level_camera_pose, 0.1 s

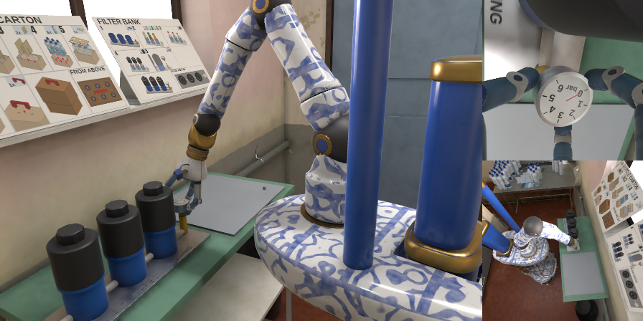R -195 440 915, -36 93 -8, -65 -19 74, 45, tips 0 -32 146, 26 16 146, -25 15 146. Base. Camera 541, -2 32 95, 100 5 0
R451610479464593492435481574045t500500500i500500500m500500500 B500500500

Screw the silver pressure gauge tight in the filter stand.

R451610478463593508472480594031t500517494i479487490m521486490
